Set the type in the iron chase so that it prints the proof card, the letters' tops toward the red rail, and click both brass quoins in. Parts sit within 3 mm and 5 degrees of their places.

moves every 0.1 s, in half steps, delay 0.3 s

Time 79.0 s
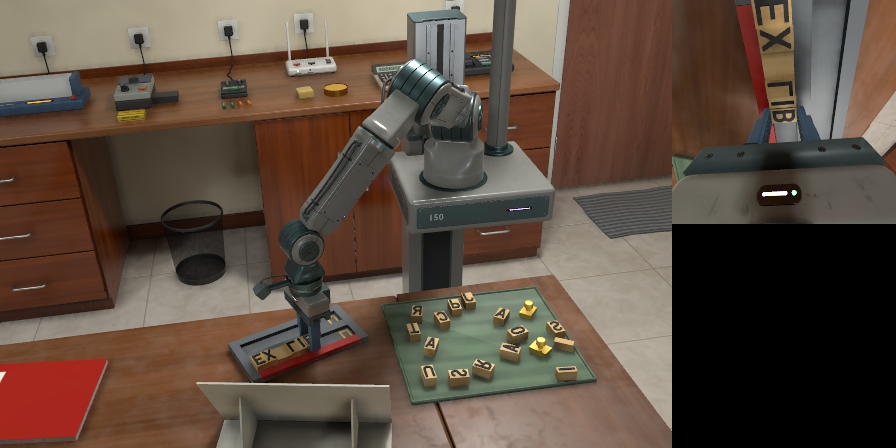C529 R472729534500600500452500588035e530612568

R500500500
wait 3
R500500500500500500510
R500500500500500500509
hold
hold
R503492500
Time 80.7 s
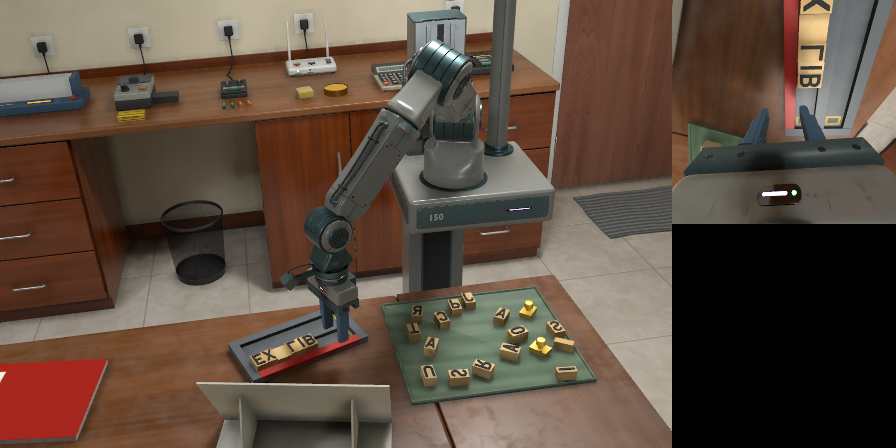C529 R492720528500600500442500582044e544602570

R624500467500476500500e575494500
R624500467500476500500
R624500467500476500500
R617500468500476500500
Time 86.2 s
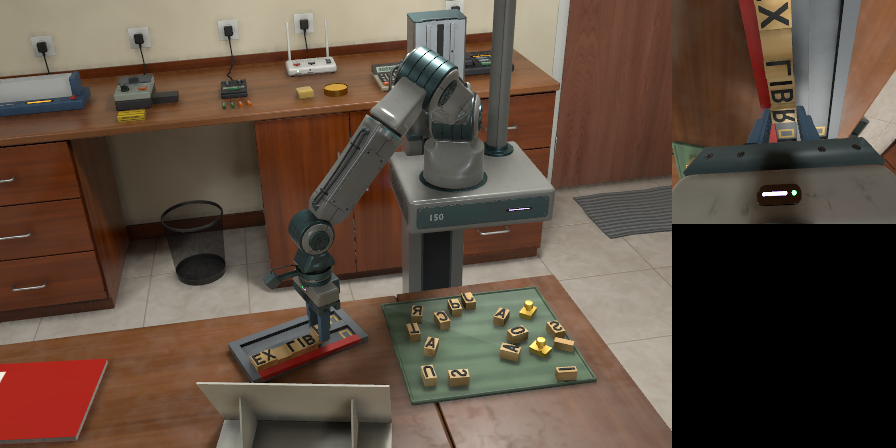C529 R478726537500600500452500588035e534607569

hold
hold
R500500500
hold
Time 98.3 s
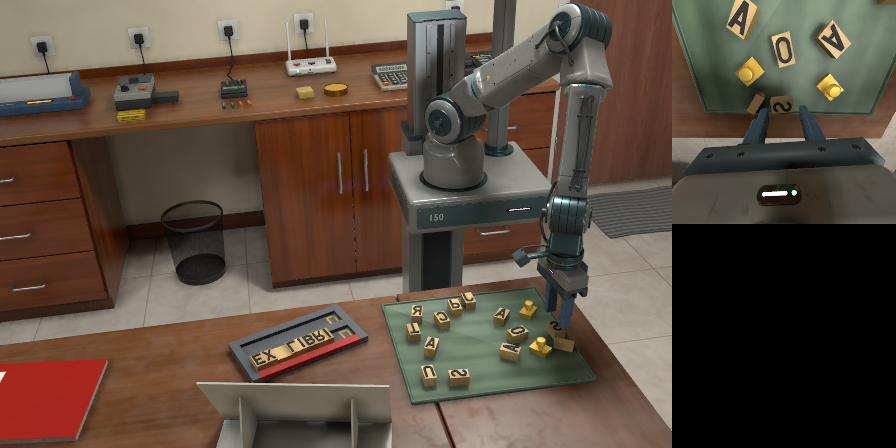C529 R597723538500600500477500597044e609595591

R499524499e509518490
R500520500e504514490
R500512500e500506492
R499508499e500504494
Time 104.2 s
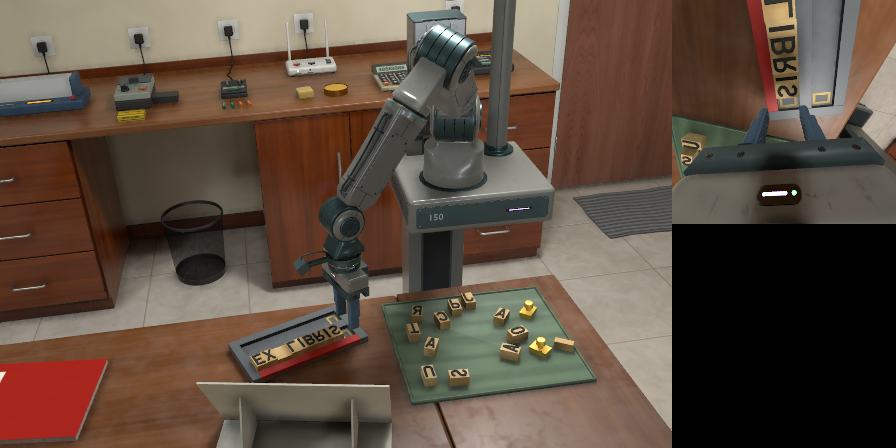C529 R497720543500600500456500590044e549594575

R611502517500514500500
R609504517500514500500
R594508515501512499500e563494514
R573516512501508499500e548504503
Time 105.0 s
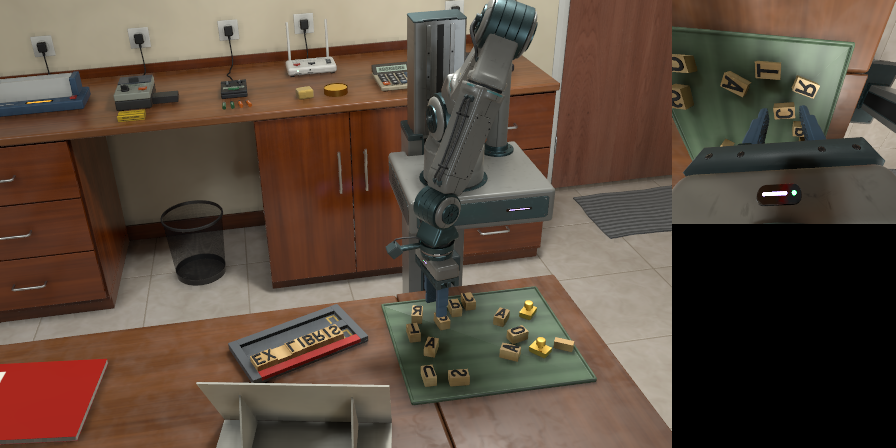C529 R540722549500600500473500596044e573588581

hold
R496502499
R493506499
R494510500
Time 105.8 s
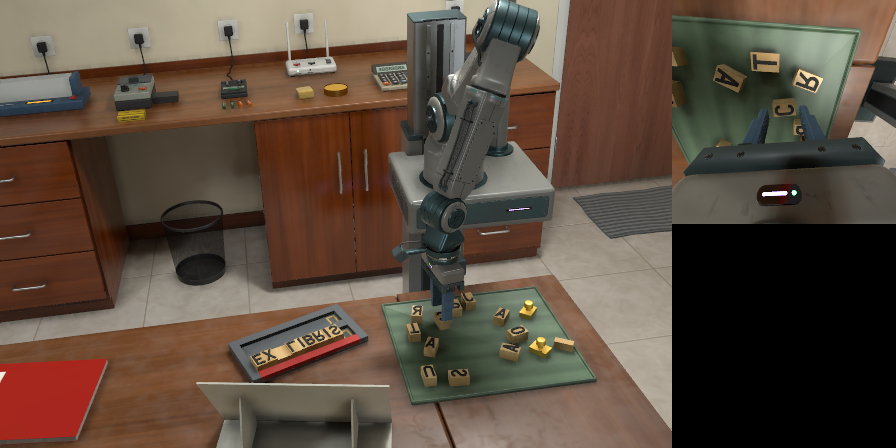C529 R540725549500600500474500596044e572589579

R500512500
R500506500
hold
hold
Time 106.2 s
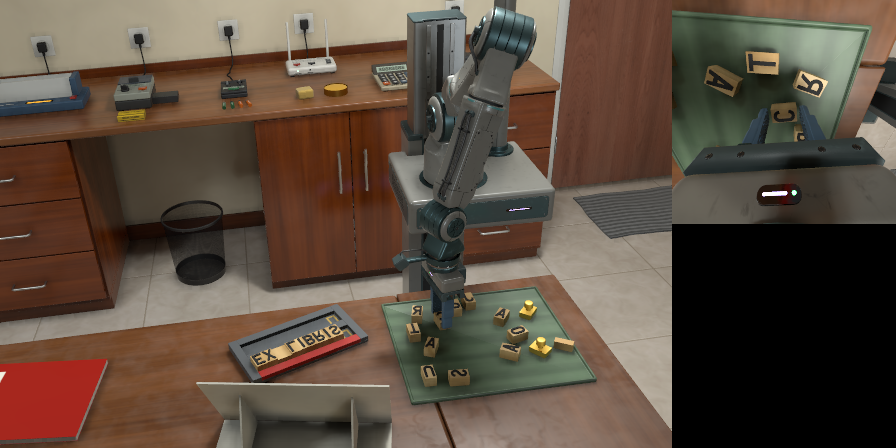C529 R540729549500600500474500596044e570591577

R500500500500500500483
hold
hold
hold
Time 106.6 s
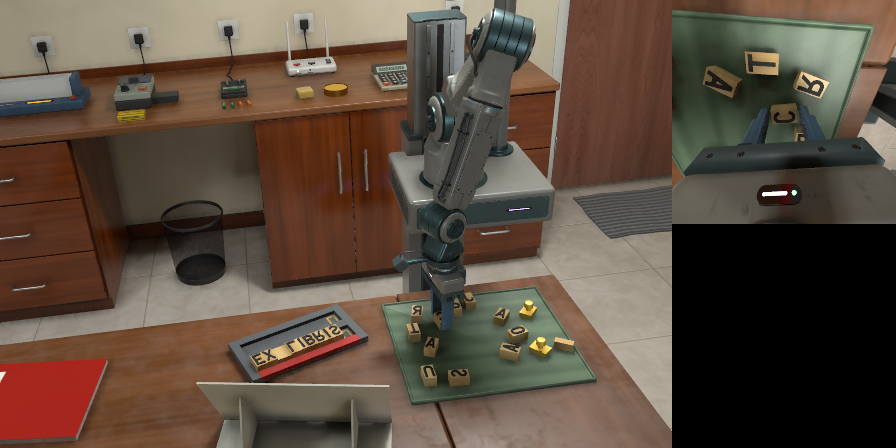C529 R540729549500600500474500596035e570592577

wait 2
R500472500
R493444499500496500500
R462438495500480500500
R430452488500462500500
R417472484500444500500
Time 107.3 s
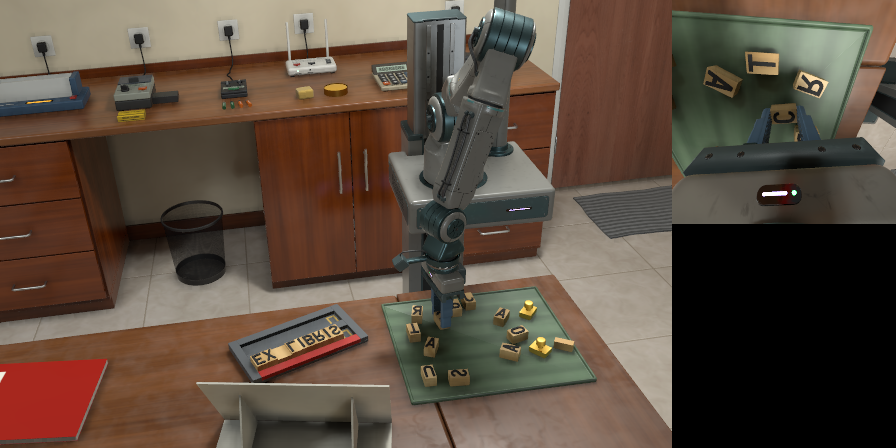C529 R540726549500600500473500596035e572588580

R424486488500430500500
R429496490501424501500
R427498488500424500500
R429500487500424500500
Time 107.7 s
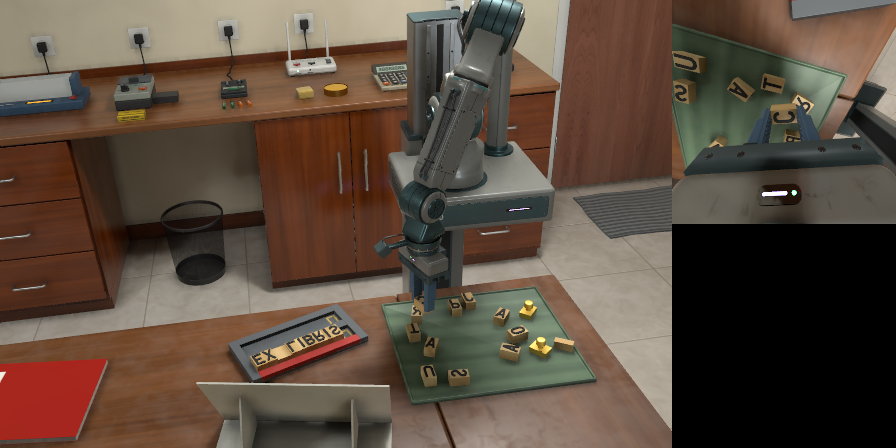C529 R526717547500600500444500583035e561585582

R429500487499424501500
R430500488499426501500
R429498490499426501500
R427498488500424500500e439514505
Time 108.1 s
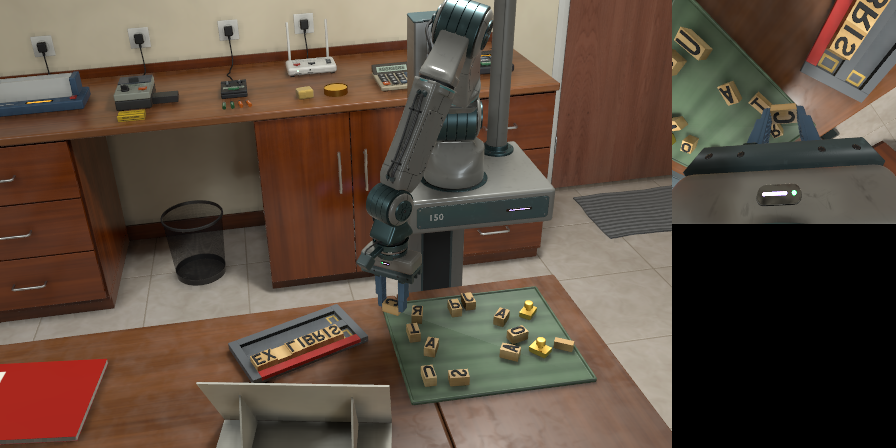C529 R511717545500600500408500539035e547587582

R429500487500424500500e439518505
R429500487500424500500e439518507
R429500490500424500500e440518510
R429500490499424501500e438520512
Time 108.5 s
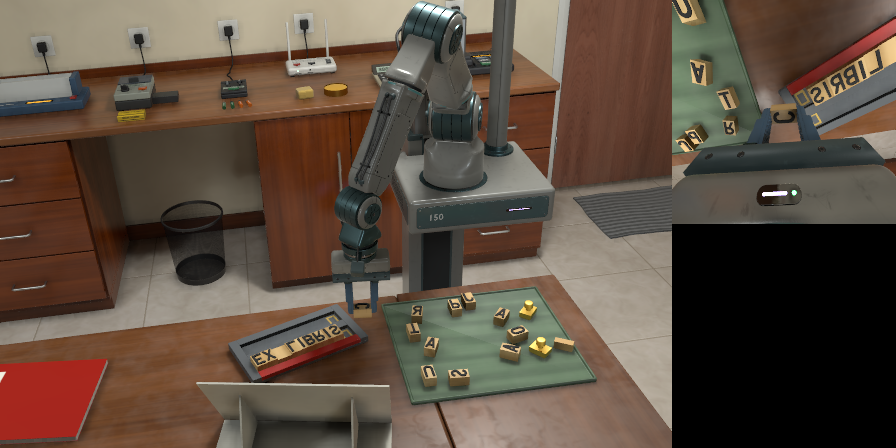C529 R496716542500600500401500484035e533590583

R430500488497424500500e440522513
R430500488500424500500e440526513
R427500488500424500500e441528514
R427500488500424500500
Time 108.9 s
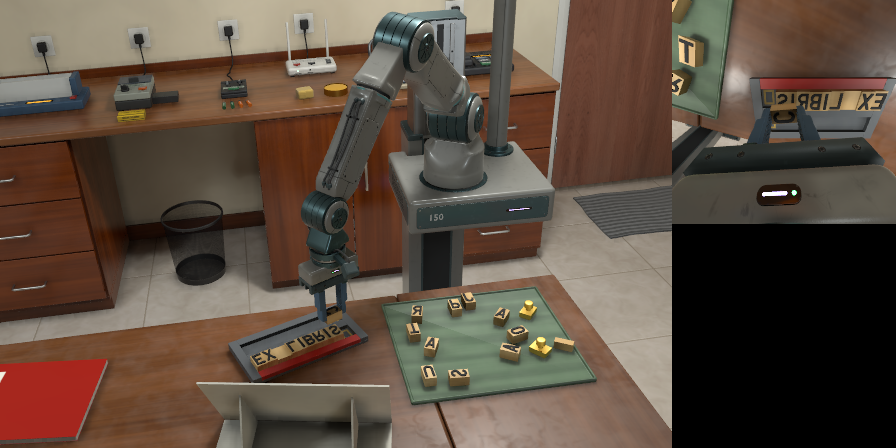C529 R480717540500600500425500434035e520594585

R430498488500424500500
R430500488499424501500
R429502487499424501500
R427506488500424500500
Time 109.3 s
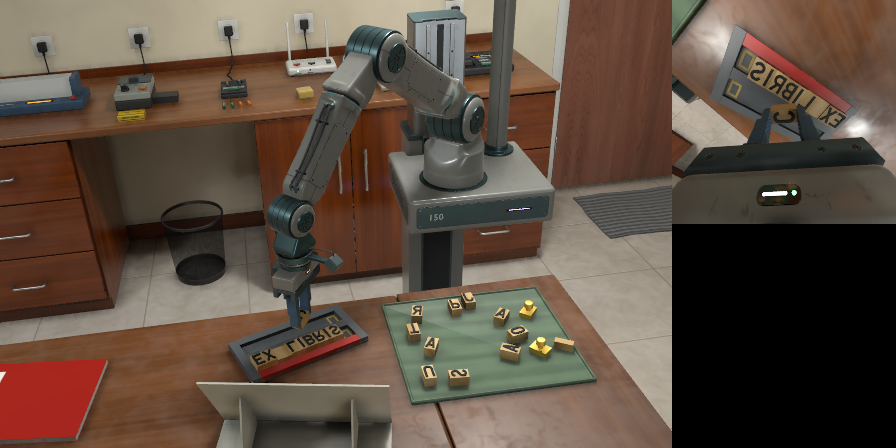C529 R465717538500600500472500404035e508601588

R430510488500428500500
R441518490499448499500
R456524492499468501500
R476518494499484501500
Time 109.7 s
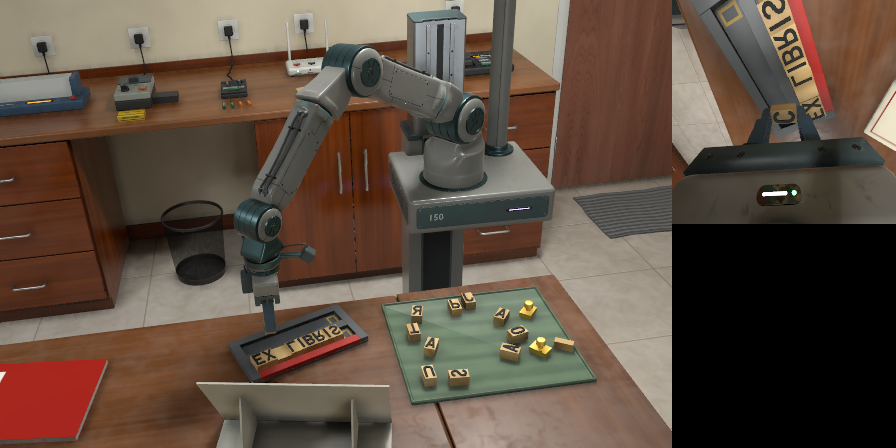C529 R450717535500600501528501404035e496611591

hold
R500500500
hold
R500500500
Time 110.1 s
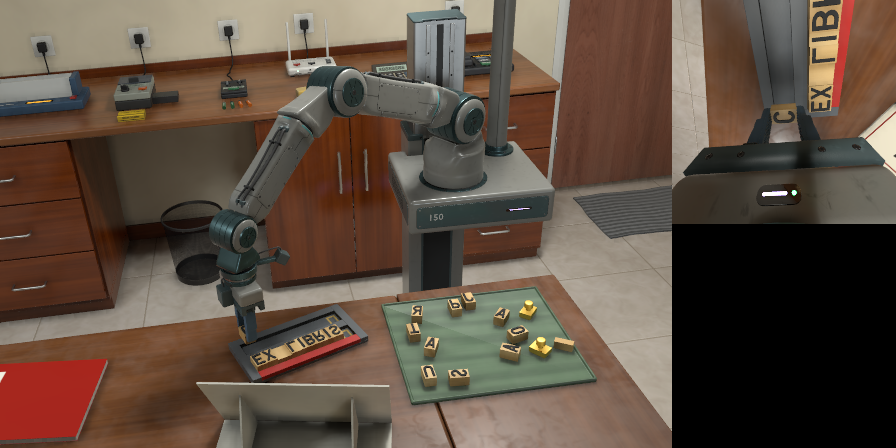C529 R441721534500600500548500412035e492618592

hold
R501502501
R503510500
R504518498
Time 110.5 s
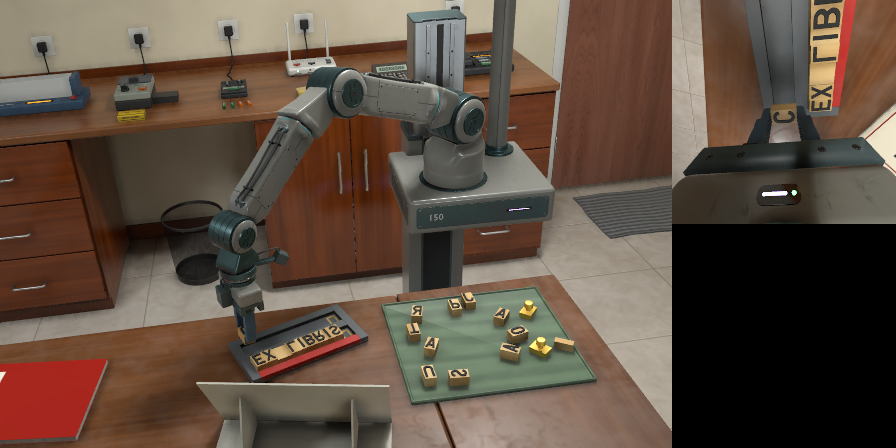C529 R442721534500600500548500412035e492617592

R501526499
R500526500
R499522499
R497516497
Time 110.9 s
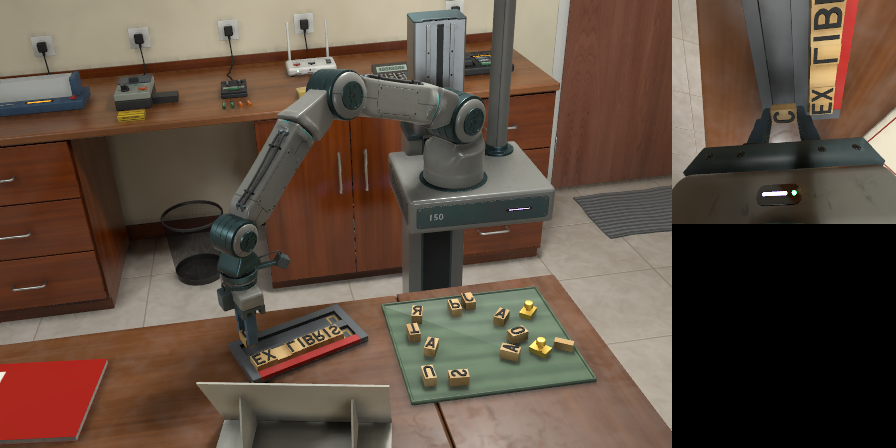C529 R442725534500600500548500412035e492619591

R497512497
R497506497
R499502499
hold
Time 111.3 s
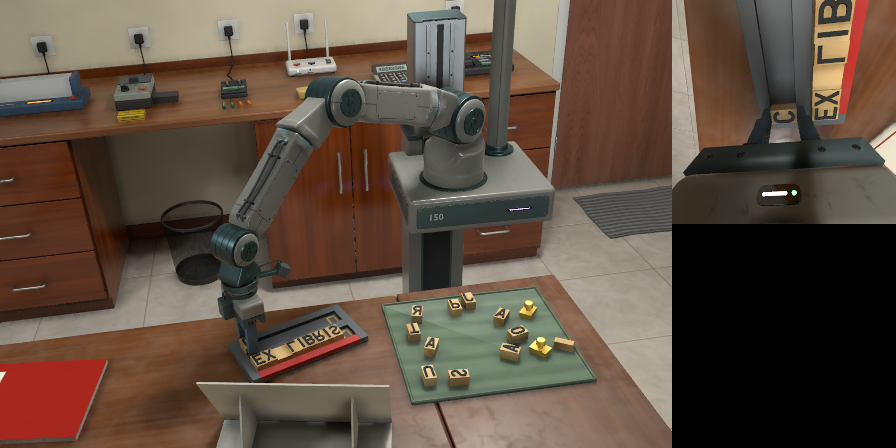C529 R442729534500600500548500412035e491623590

hold
R499500499500500500510
R499500499500500500509
hold
hold
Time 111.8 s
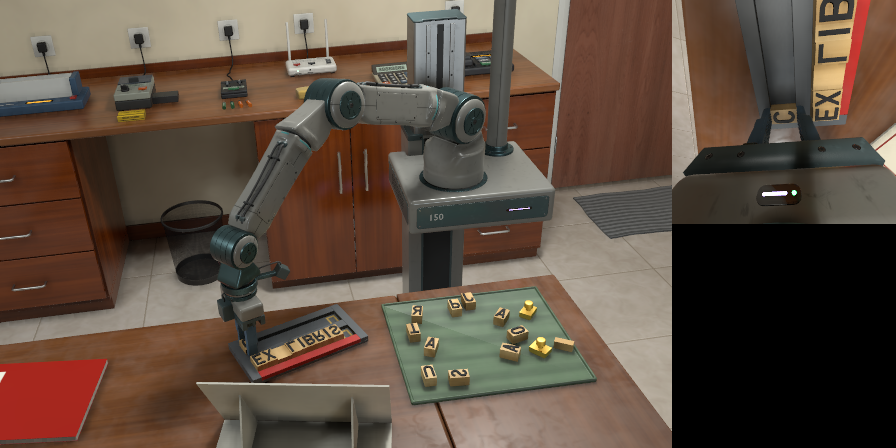C529 R441729533500600500548500412037e491623590

R504486501
R513460501
R544448499500508500500
R589458497500520500500
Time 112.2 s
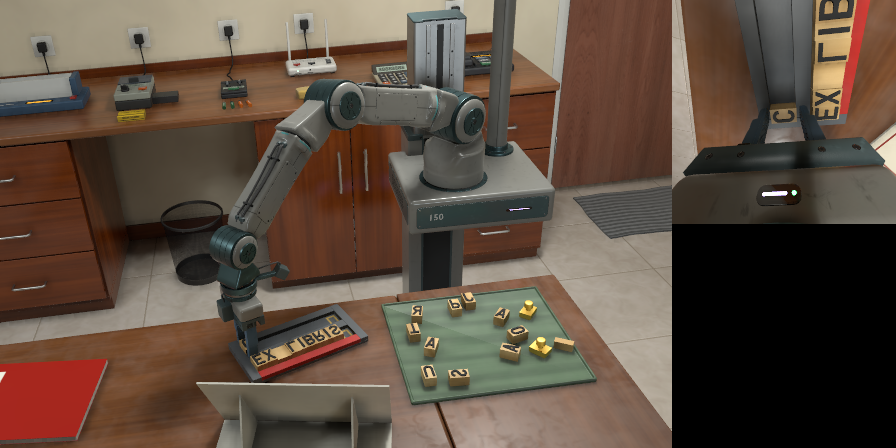C529 R441729533500600500548500412044e491622590

R620476495500530500500
R631490495500536500500
R634498494501538499500e579444475
R634500494501538499500
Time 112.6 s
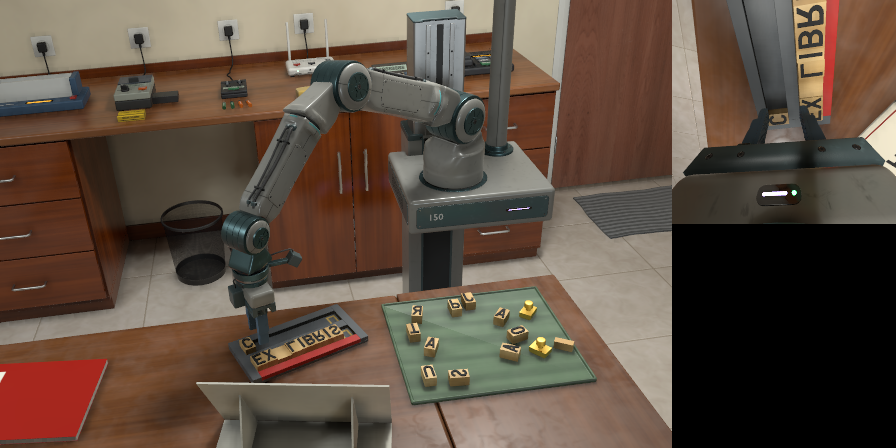C529 R454720533500600500539500408044e500608590

R634498494500538500500
R633500496500538500500
R634500494501538499500
R634500494501540499500
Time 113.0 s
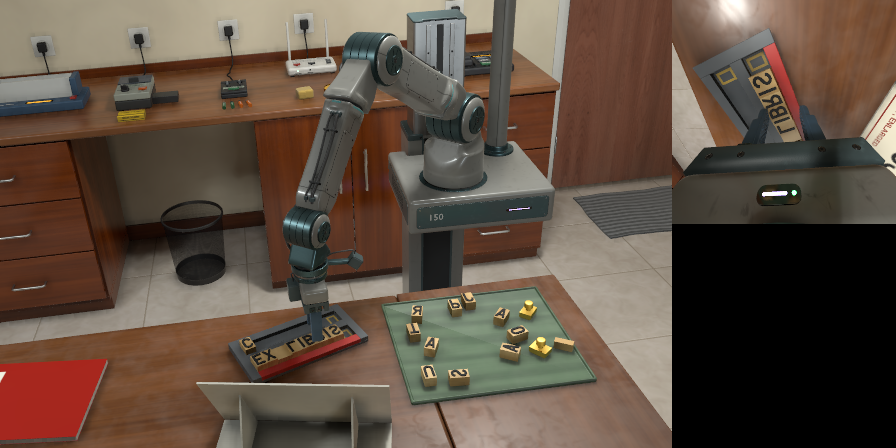C529 R483719531500600500512500401044e517597585

R629500495500538500500
R619504497500534500500
R599510495500526500500
R573516496501516499500
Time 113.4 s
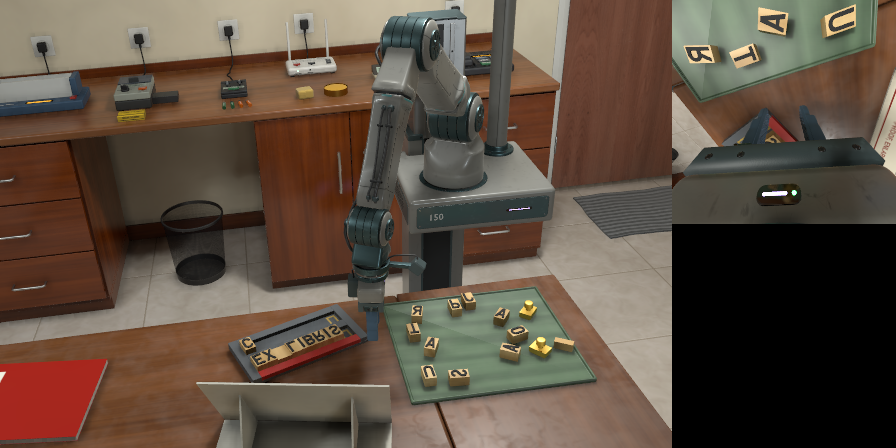C529 R512719530500600500483500401044e535591581

R547516499501508499500
hold
hold
hold
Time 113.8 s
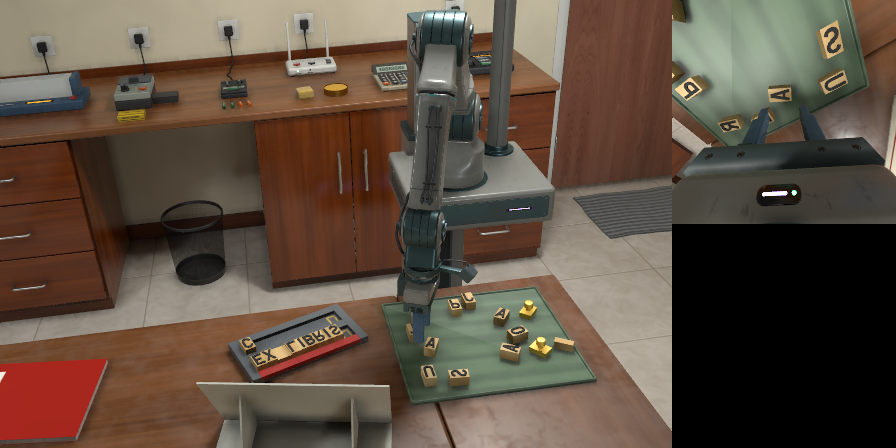C529 R531722528500600500467500406044e545591578

hold
R504510498
R506522497500498500500
R504528498
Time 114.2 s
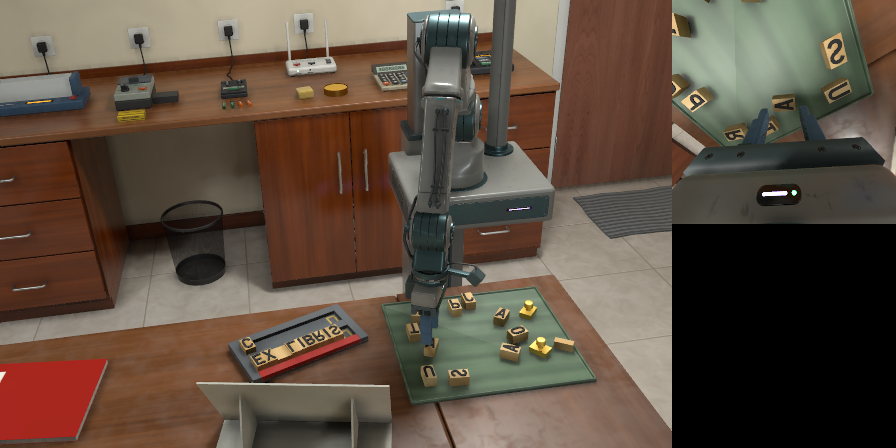C529 R532722529500600500466500406044e545591578

R501526499e506518484
R500520500
R500514500
R500508500
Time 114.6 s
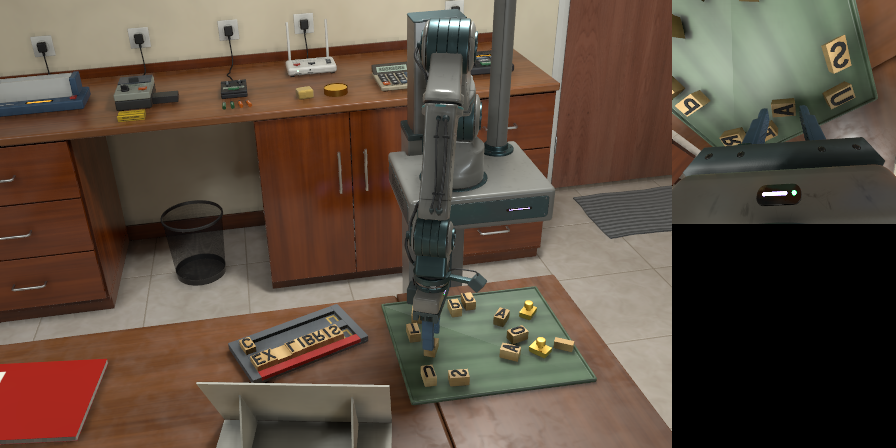C529 R533727528500600500467500406044e546594575

hold
hold
R500500500500500500483
hold
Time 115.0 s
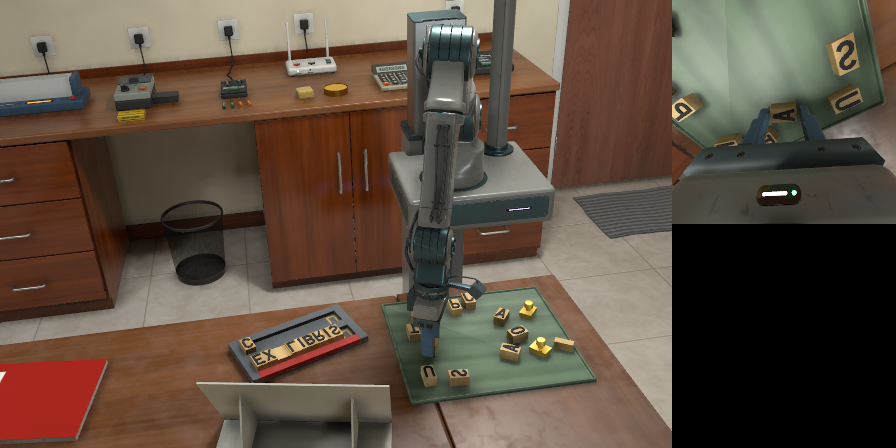C529 R533730528500600500467500406044e546596574

hold
hold
hold
hold
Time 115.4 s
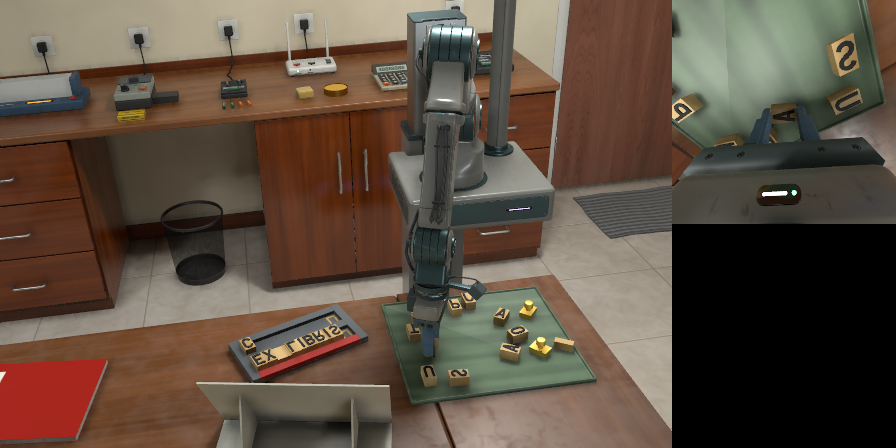C529 R533730528500600500467500406035e546596574

R499470501
R492442500500504500500
R458436505500522500500
R421452507500542500500
R403472509500560500500
R404488508500572500500
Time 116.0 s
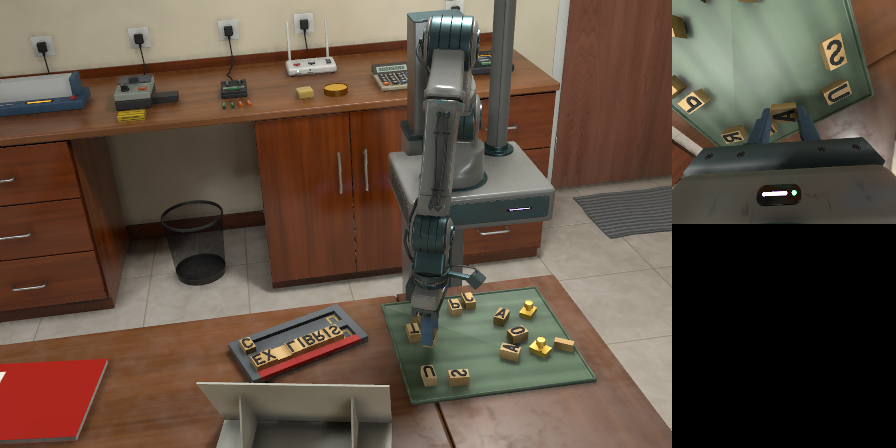C529 R529720528500600500461500408035e545590579

R407498508500578500500
R404500508500578500500
R404500508500578500500
R406500509500578500500
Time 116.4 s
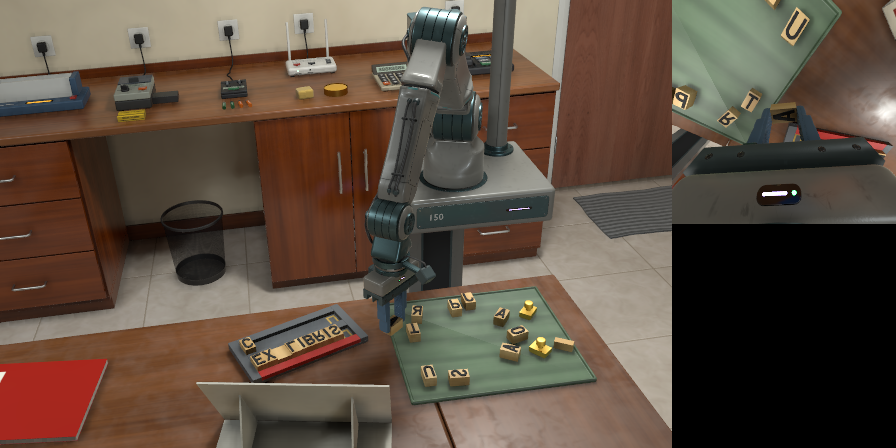C529 R509716530500600500421500438035e539590580

R407500508500578500500
R406500509500578500500
R406500509500578500500e476536481
R407500508501578501500e475540480
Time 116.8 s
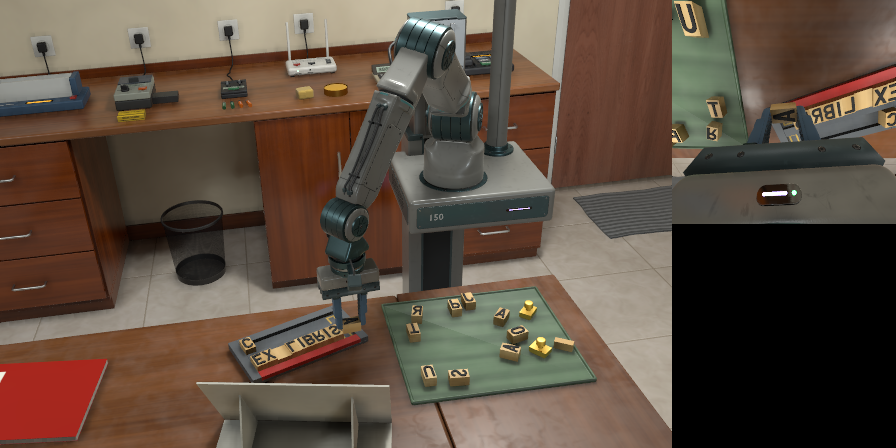C529 R488717532500600500400500492035e533595578

R405500506501578501500e468542485
R404500508499578501500e461546486
R407504508499576501500
R411508506500572500500
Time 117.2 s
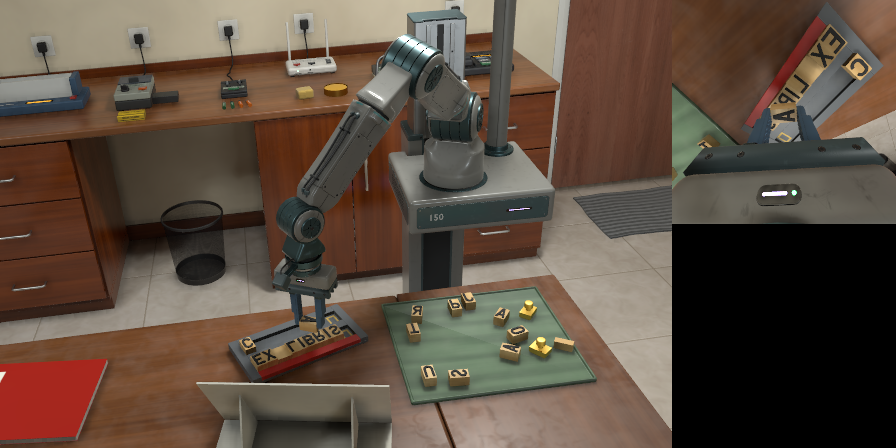C529 R468717534500600501412500548035e526604574

R427518507500554500500
R446526506499534501500
R473518503
R492506500499504501500
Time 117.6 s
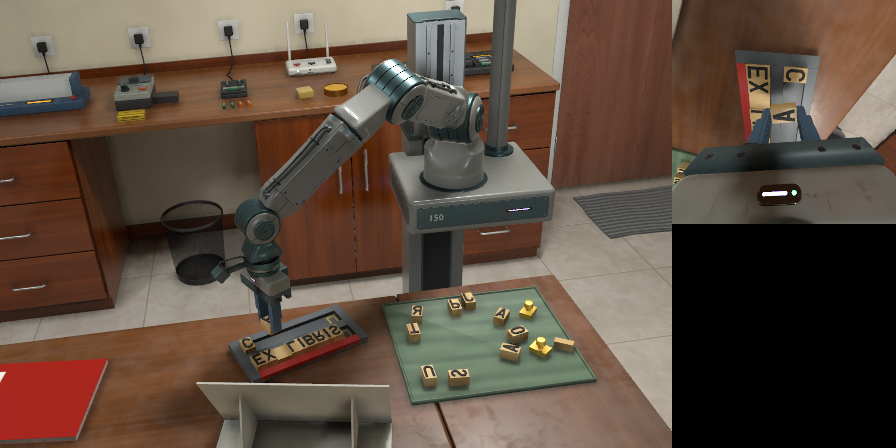C529 R450719536500600501447500585035e517615572

hold
hold
R501506499
R503514500
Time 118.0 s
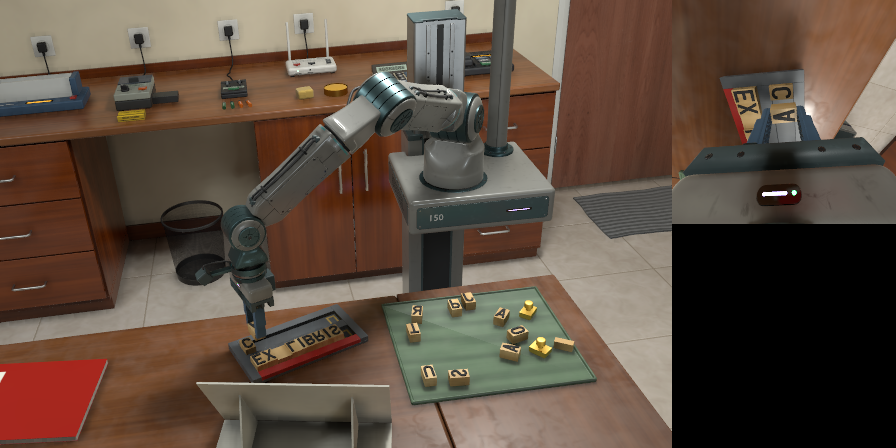C529 R446721537499600500453500588035e515618572

R503522500
R500526500
R499524499
R499522499
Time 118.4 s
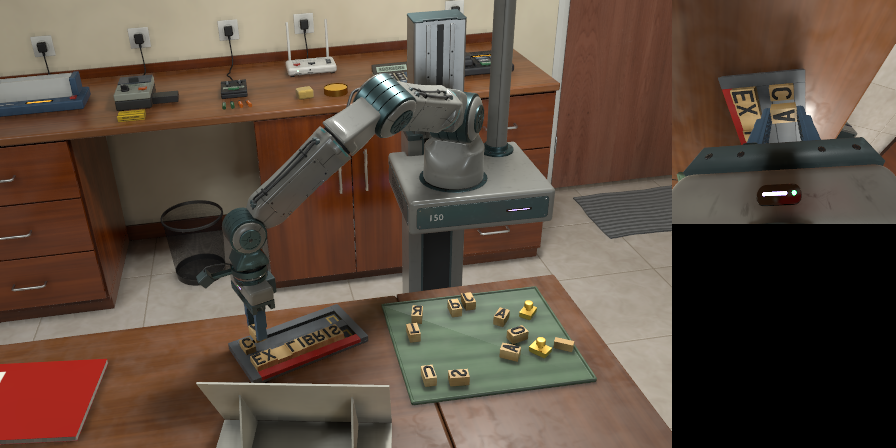C529 R447724537500600500453500588035e515619572

R499514499
R496508499
R496504499
R499502499500500500500
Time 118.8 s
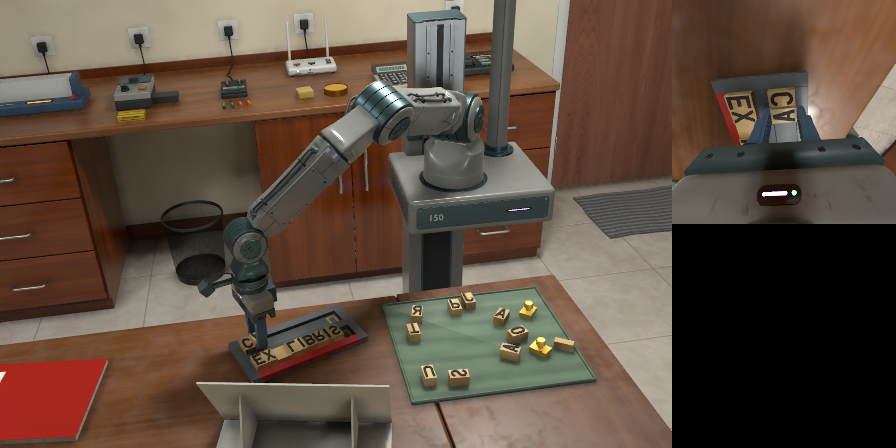C529 R446728536500600500453500588035e513622571

hold
R499500499500500500500
hold
R499500499500500500510
R499500499500500500509
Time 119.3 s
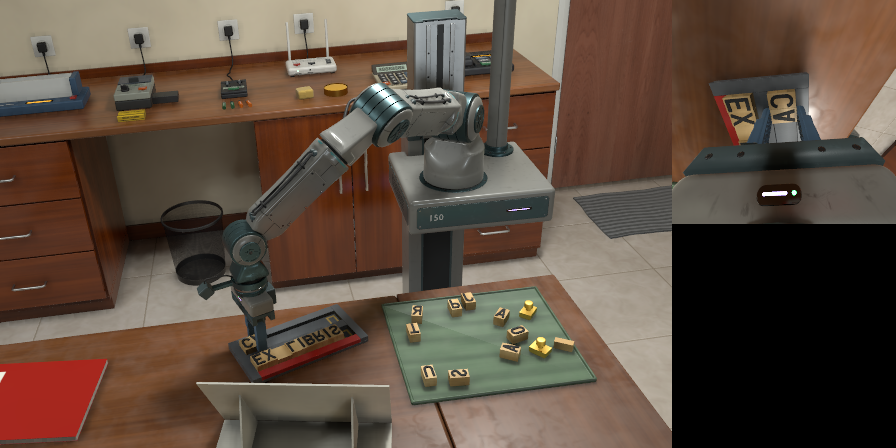C529 R446729536500600500453500588035e513623571

hold
R501500501
R501496501
R507474498
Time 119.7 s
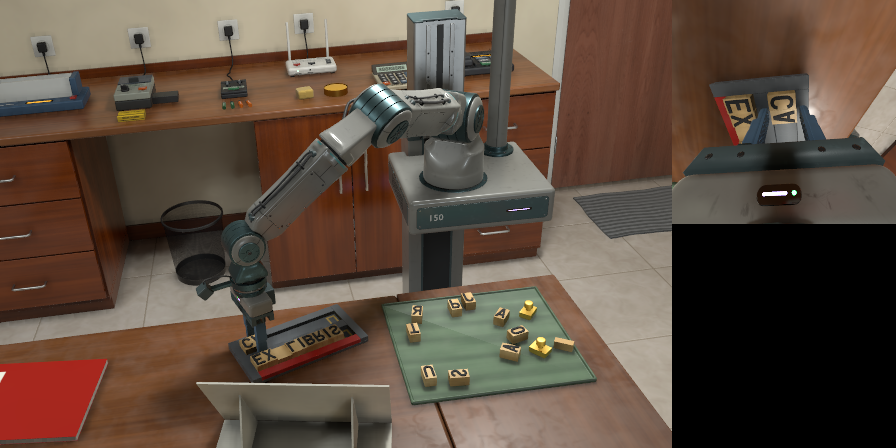C529 R446729536500600500453500588044e513623571

R522452493500496500500
R560452481500486500500
R599468471500472500500
R620486463500462500500e579452487
R624494461500458500500
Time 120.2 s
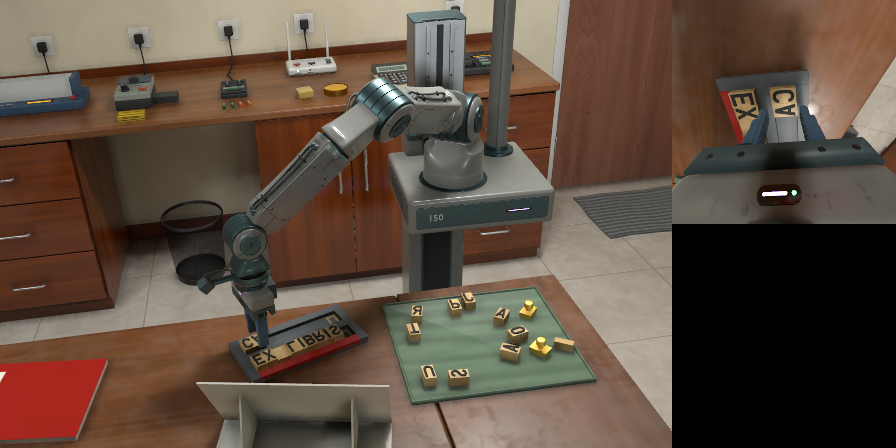C529 R449722535500600500451500587044e518616571

R624500461500456500500
R624500464500454500500
R624500464500454500500
R625500462501456499500
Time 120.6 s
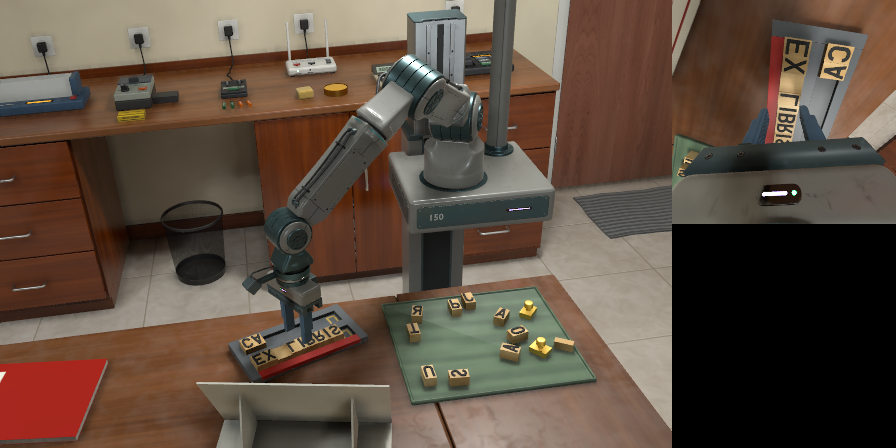C529 R474719527500600500429500570044e534607569

R624500461501456499500
R624500461500456500500
R624500461500456500500
R621500464500456500500e565500497
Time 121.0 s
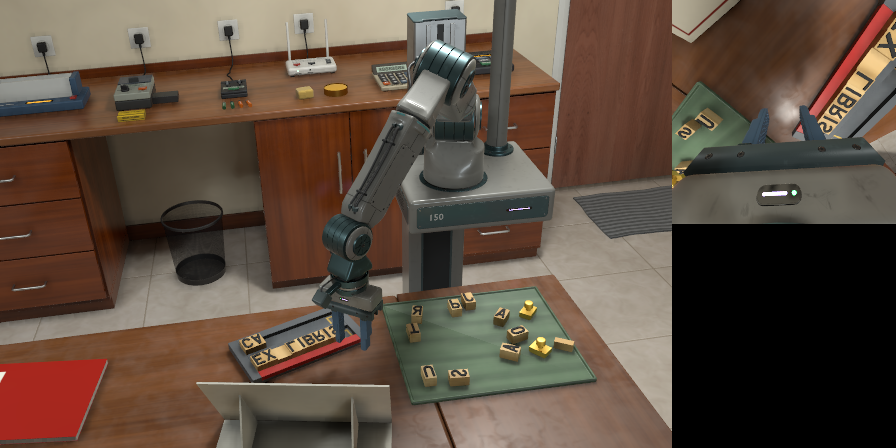C529 R501720519500600500410500543044e547602569

R614502466500458500500e559504497
R600506469500464500500
R577512475500476500500
R554518484500488500500
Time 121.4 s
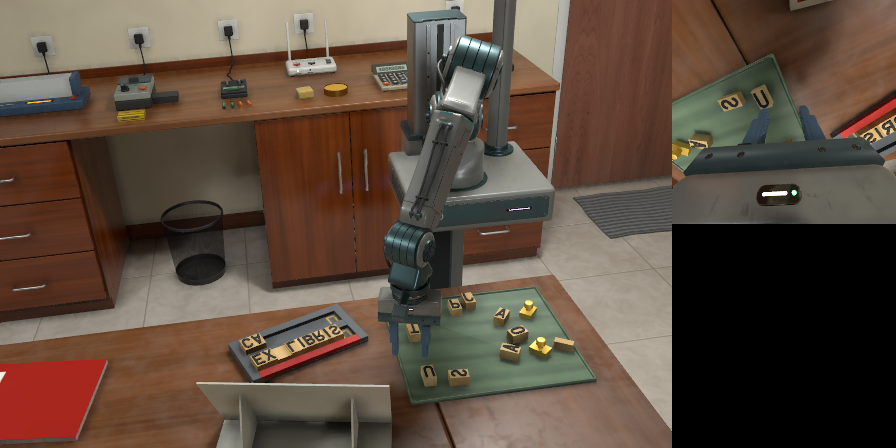C529 R527720510500600500401500511044e560602568

R529512491
hold
hold
hold
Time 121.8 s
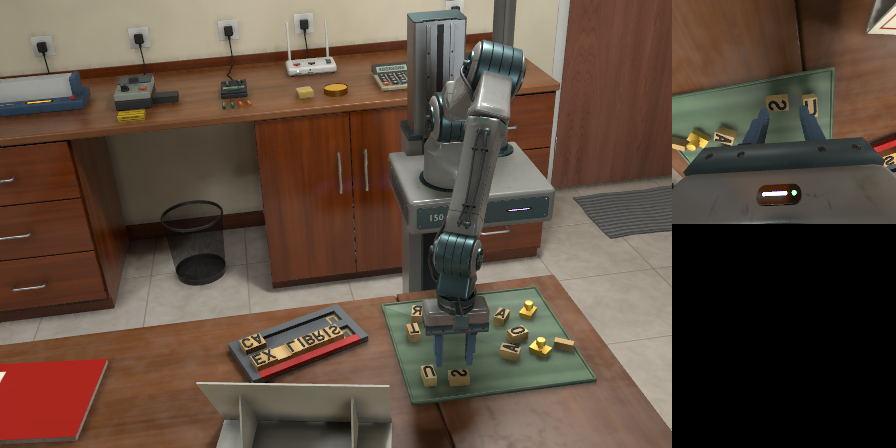C529 R542722506500600500400500496044e566604567

R501512501
R500522503
R500528503
R500528500
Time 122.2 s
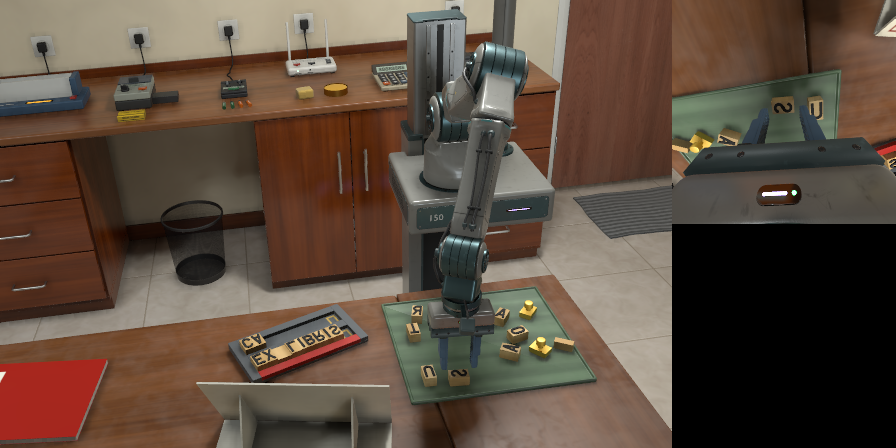C529 R542722505500600500400500496044e566604567

R500520500
R500514500
hold
R500504500
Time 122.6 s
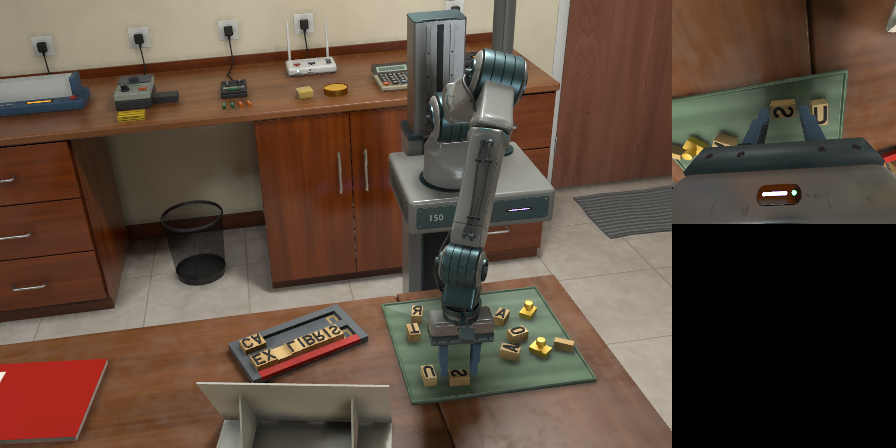C529 R543728506500600500400500496044e565608565

R500500500500500500483
R500500500
hold
hold
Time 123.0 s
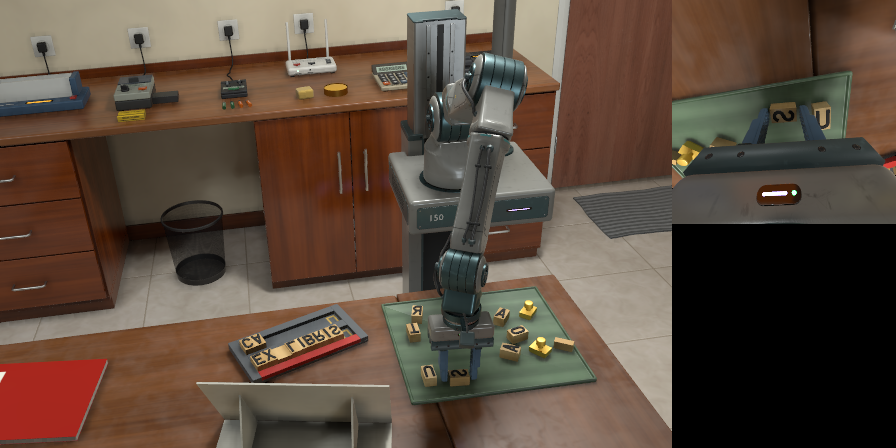C529 R543730506500600500400500496044e565608564

hold
R500500500500500500490
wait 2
R499470501
R490444505
R456436516500510500500
R417450530501520499500
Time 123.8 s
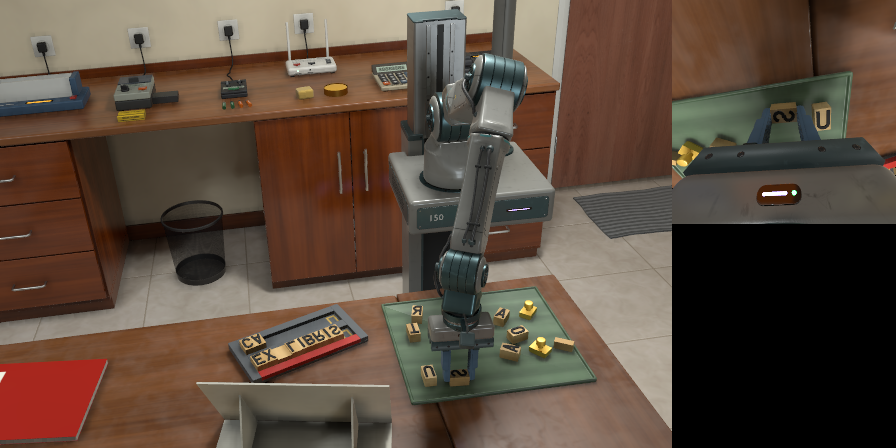C529 R543729506500600500400500496035e565607565

R390470538501532499500
R380488543500542500500
R379498545500546500500e452500502
R378500543500546500500
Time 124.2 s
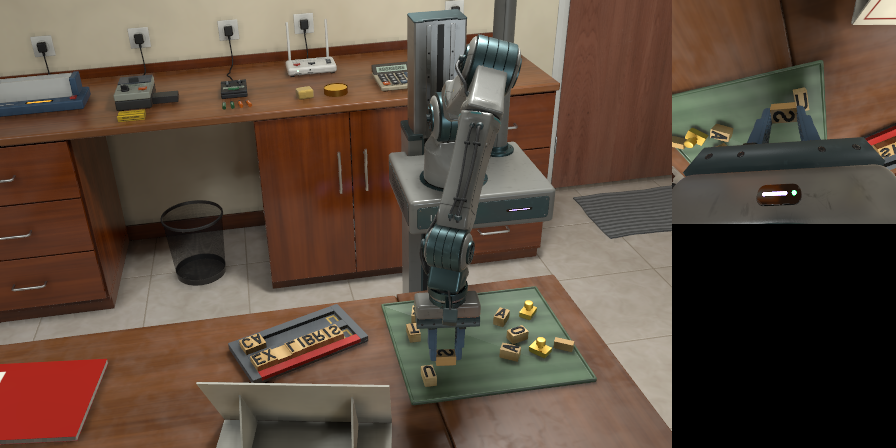C529 R531717510500600500400500506035e558599570

R378500543500546500500
R378500543501546501500
R376500545501548501500
R378500543500546500500
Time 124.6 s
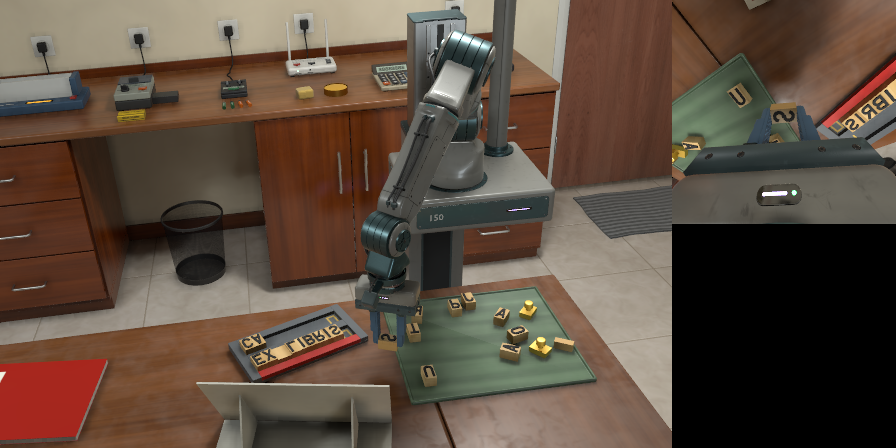C529 R505717520500600500408500539035e546600571

R378500543499546501500
R379500545499546501500
R389504540500542500500
R401510535500536500500
